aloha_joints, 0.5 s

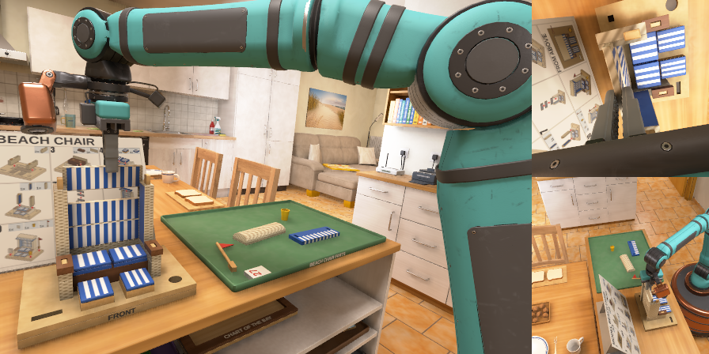R joints -56 11 80 -3 87 -58, 467 589 1032, 6 0 -100, -91 -42 -6, 7. Base. Camera -127 427 1136, 95 -24 -18, -22 -97 9
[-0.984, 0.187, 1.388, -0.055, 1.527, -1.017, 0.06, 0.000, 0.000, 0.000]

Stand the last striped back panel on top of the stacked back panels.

[-0.972, 0.212, 1.367, -0.024, 1.572, -1.030, 0.00, 0.000, 0.000, 0.000]
